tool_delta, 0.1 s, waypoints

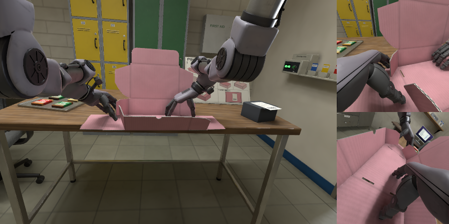R 73 282 739, -4 100 2, -100 -3 -5, 96, tips 15 -12 122, 26 105 124, 5 106 126, -16 107 121, -40 103 103. L -201 258 689, 60 79 14, 14 7 -99, 91, tips 15 6 124, 25 -100 125, 5 -99 125, -15 -99 121, -39 -97 106. Base. Camera 1097, 2 33 94, 100 -6 0

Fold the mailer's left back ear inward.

R506499514502501501492t499505501i500500500m500496502r500501500l500500500 L553511541499500502499t500501500i500501500r500500500l499500500 B500500500
